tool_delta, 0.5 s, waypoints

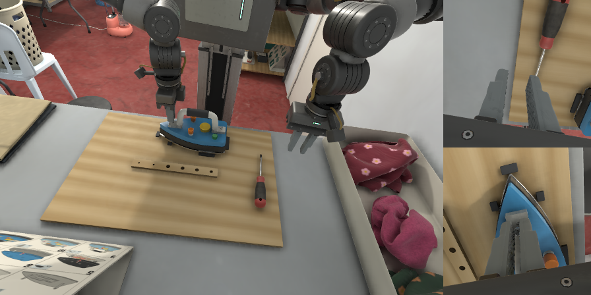R -109 480 533, 0 100 0, 7 0 100, 8. L 244 403 371, 0 100 0, -98 0 18, 22. Camera 1367, 8 75 65, 99 -11 0

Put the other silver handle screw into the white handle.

R499501508500500500492 L500500500500500500500
